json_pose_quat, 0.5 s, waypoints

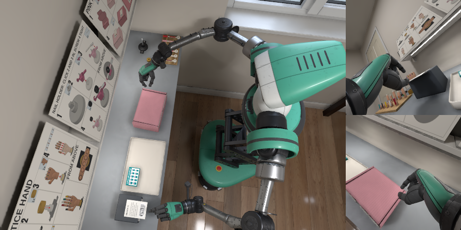R 622 -134 148, -9 40 -91, 98 21 0, 3, tips 15 34 124, 16 58 125, 6 44 74, -10 40 65, -22 39 59. L 498 500 100, 89 29 -35, -33 -11 -94, 9, tips 15 -29 125, 15 -64 125, 6 -43 74, -10 -40 66, -21 -39 60. Base. Camera 439 517 1324, 2 -38 -92, -99 -12 3
{"right": {"position": [0.622, -0.134, 0.148], "rotation": [0.164, -0.612, -0.762, -0.133], "gripper": 0.003, "thumb": [0.015, 0.034, 0.124], "index": [0.016, 0.058, 0.125], "middle": [0.006, 0.044, 0.074], "ring": [-0.010, 0.040, 0.065], "little": [-0.022, 0.039, 0.059]}, "left": {"position": [0.498, 0.500, 0.100], "rotation": [0.463, -0.665, 0.481, -0.334], "gripper": 0.009, "thumb": [0.015, -0.029, 0.125], "index": [0.015, -0.064, 0.125], "middle": [0.006, -0.043, 0.074], "ring": [-0.010, -0.040, 0.066], "little": [-0.021, -0.039, 0.060]}, "base": [0.000, 0.000, 0.000]}

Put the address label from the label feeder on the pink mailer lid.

{"right": {"rotation": [0.165, -0.612, -0.761, -0.133], "gripper": 0.004, "thumb": [0.015, 0.033, 0.124], "index": [0.016, 0.060, 0.125], "ring": [-0.010, 0.040, 0.066], "little": [-0.021, 0.039, 0.060]}, "left": {"position": [0.506, 0.508, 0.077], "rotation": [0.466, -0.669, 0.475, -0.331], "gripper": 0.010, "thumb": [0.015, -0.029, 0.124], "middle": [0.006, -0.044, 0.074]}}
